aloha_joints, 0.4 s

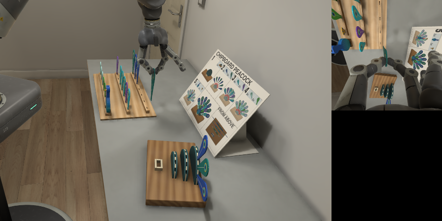R joints -44 30 12 90 -28 63 16, 447 482 216, 11 6 -99, 89 44 12, 0, tips 0 -13 175, 30 113 167, 0 8 178, -30 112 167. Torso joints 752. Base. Camera 672 -567 694, -12 84 -53, 97 21 11
[-0.764, 0.529, 0.207, 1.577, -0.490, 1.100, 0.280, 0.00, 0.000, -0.013, 0.175, 0.030, 0.113, 0.167, 0.000, 0.008, 0.178, -0.030, 0.112, 0.167, 0.752, 0.000, 0.000, 0.000]

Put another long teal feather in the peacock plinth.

[-0.619, 0.466, 0.182, 1.615, -0.456, 1.125, 0.143, 0.00, 0.000, -0.004, 0.172, 0.030, 0.101, 0.174, 0.000, -0.006, 0.172, -0.030, 0.099, 0.175, 0.752, 0.000, 0.000, 0.001]
